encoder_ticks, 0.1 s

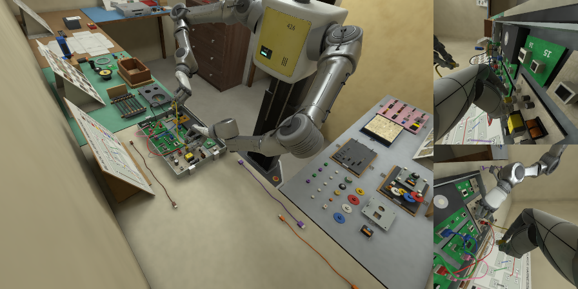R joints 34 73 -71 130 -3 -23 8, 543 -185 190, 75 4 -66, 0 100 5, 0, tips 17 40 134, 18 61 136, 7 48 68, -11 47 60. L joints 65 32 -114 97 -34 -37 62, 561 -51 35, 72 -7 -69, 5 100 -5, 12, tips 15 -31 134, 16 -70 136, 7 -47 73, -11 -45 67. Torso joints 819. Base. Camera 896 491 760, -47 -48 -74, -77 63 7
2435,2877,1242,3530,2011,1786,2140,0,17,40,134,18,61,136,7,48,68,-11,47,60,2785,2410,751,3146,1661,1623,2749,12,15,-31,134,16,-70,136,7,-47,73,-11,-45,67,819,0,0,2048

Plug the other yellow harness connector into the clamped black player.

2434,2876,1242,3530,2010,1786,2140,0,23,81,113,26,21,111,7,48,68,-11,47,60,2794,2415,745,3174,1676,1604,2737,11,15,-31,134,16,-69,136,7,-48,77,-11,-43,71,819,0,0,2048
